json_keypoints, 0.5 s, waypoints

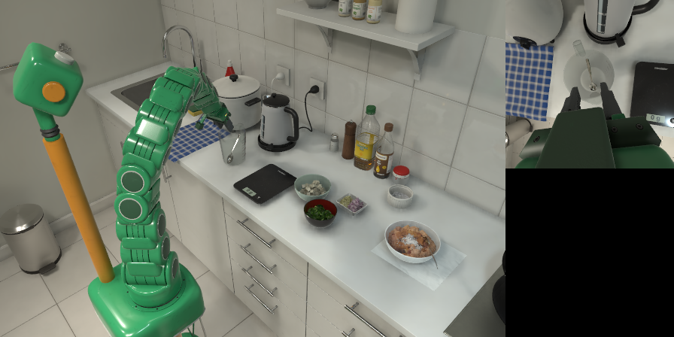R 619 332 192, 47 16 -87, 28 -96 -3, 40. Camera -240 -909 1060, 50 63 -59, 76 -65 -6
{"arm": {"points": [561.7, 313.3, 296.2, 610.4, 361.3, 193.1, 626.9, 303.7, 191.5]}}

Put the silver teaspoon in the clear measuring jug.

{"arm": {"points": [479.1, 256.2, 317.2, 535.1, 329.7, 231.9, 561.0, 259.8, 221.8]}}
